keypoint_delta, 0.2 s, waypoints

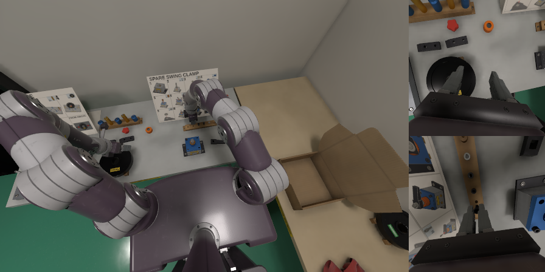R -71 821 525, -1 100 1, 21 1 -98, 12. L -422 729 311, 6 92 38, 99 0 -15, 60. Base. Camera 894, 0 89 46, 100 0 0

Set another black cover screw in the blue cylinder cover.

R504477479501500485502499511 L500500500 B500500500
